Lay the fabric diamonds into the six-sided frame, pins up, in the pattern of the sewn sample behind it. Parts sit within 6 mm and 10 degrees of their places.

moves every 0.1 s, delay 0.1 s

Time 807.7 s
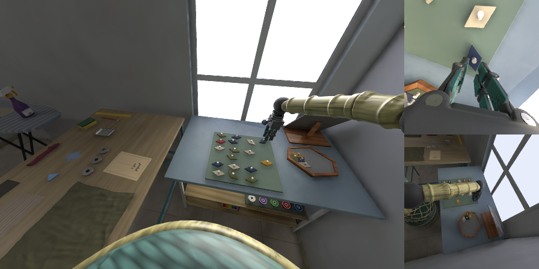C541 R607650414500600500509500600023e627541307

R499511500
R499507500
R500503500
hold
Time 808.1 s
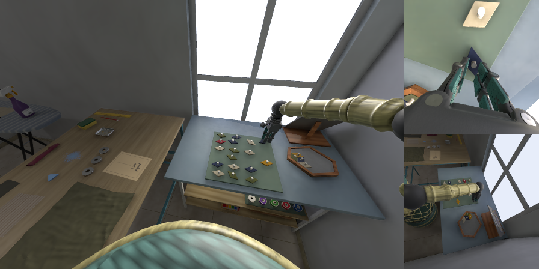C541 R607655414500600500509500600023e627544308

R500500500500501500477
hold
hold
hold
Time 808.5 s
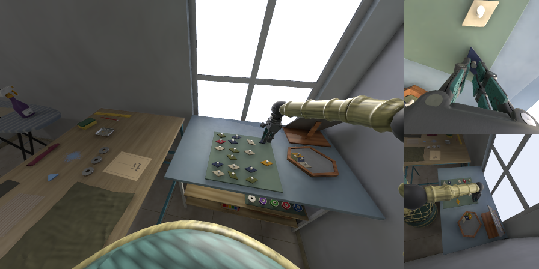C541 R607656414500600500510500599009e627544308

R500498499
R500493499
R500487499500499500500
R503479497500498500500e501485494
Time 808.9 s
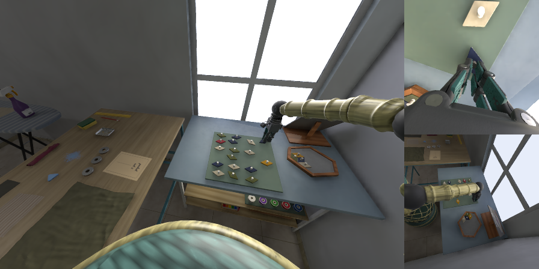C541 R607654414500600500510500600010e627543308

R508474492500497500500
R518475482500496500500
R528480474500495500500
R535488472500495501500
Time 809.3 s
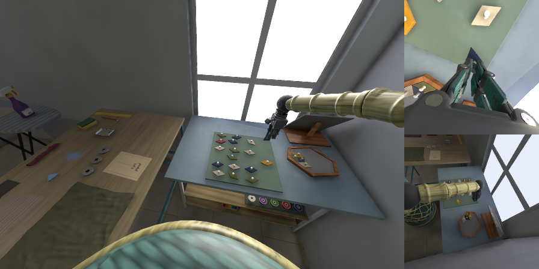C541 R611645410501600500505500600010e631536302

R539495474499495500500
R542499478499495500500e522499476
R544501481499495500500e520502479
R546505484500495500500e519507481
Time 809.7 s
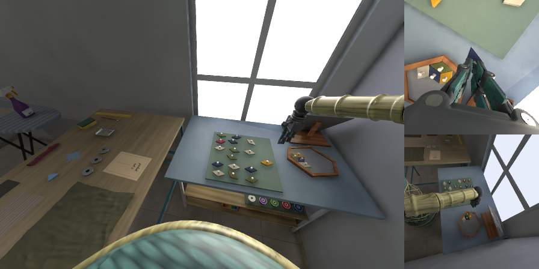C541 R628641398500600500497500600010e642533289

R545510488500496499500
R535514494500496499500
R522515498500496499500
R510514500500497499500
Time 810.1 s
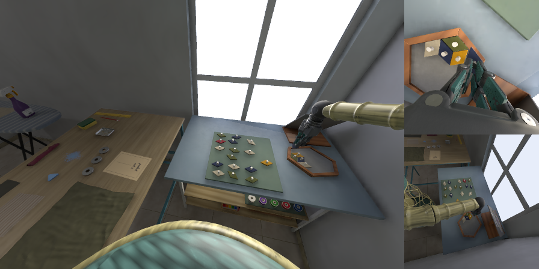C541 R646645393500600500490500600010e649538283

R504510500
R500505500500499500500
hold
hold
